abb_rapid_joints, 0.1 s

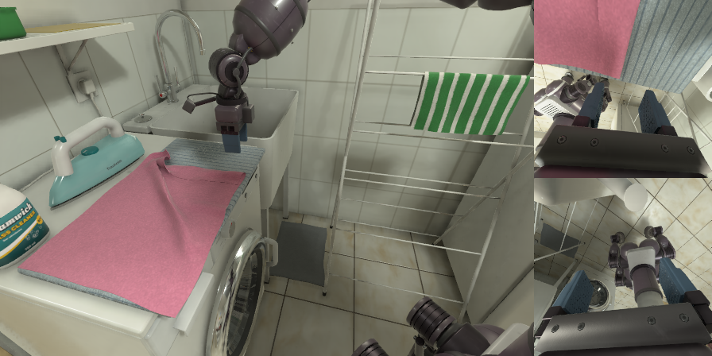R joints 88 27 -77 106 -93 86 -83, 453 73 1070, 0 0 -100, 0 -100 0, 94. L joints -35 105 -101 98 -105 -49 -37, -237 655 960, 0 0 -100, 66 75 0, 51. Torso joints 281. Camera -451 108 1260, 39 72 -58, 87 -49 -2
T_ROB_R: MoveAbsJ [88.0,27.1,-77.0,106.4,-93.4,86.0,-83.4], vmax, fine, tool0;
T_ROB_R: g_MoveTo 94.0;
T_ROB_L: MoveAbsJ [-35.4,105.4,-101.2,97.6,-104.5,-49.4,-37.5], vmax, fine, tool0;
T_ROB_L: g_MoveTo 50.9;
Set_torso [281.1];

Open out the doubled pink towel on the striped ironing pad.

T_ROB_L: MoveAbsJ [-35.3,103.8,-101.1,97.0,-103.6,-48.8,-30.6], vmax, fine, tool0;
T_ROB_L: g_MoveTo 43.9;
